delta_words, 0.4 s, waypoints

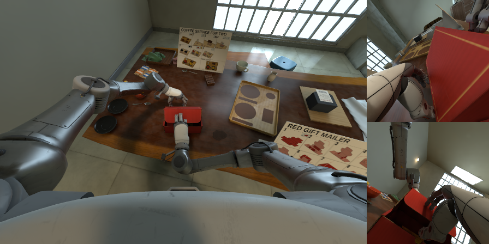R -23 610 382, 0 60 80, 0 -80 60, 57, tips 13 14 134, 26 89 136, 7 85 135, -11 43 71. L -36 678 558, 7 99 -7, -99 6 -14, 60, tips 12 -13 134, 26 -89 135, 7 -89 135, -11 -43 71. Base. Head 0 57. Camera 755, 0 84 54, 100 0 0

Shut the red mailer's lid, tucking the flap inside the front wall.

R up 34 near 18 tipnear 6 open 3t500500500i499501500m500504499r500500500 L near 1 tipaway 0 close 1t500500499i501500500m500500500r500500499 B500500500 E501500
